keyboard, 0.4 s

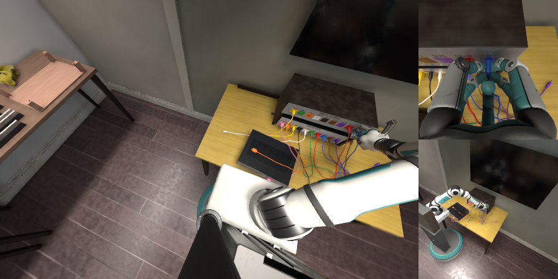R 816 683 345, 27 69 67, 34 58 -74, 19, tips 0 -22 146, 21 -7 147, 7 7 143, 12 -17 93, -10 -3 143. Base. Camera 1638, 0 91 42, 100 0 0

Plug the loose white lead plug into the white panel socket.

> z6 middle 2 4 3 little -3 -1 2
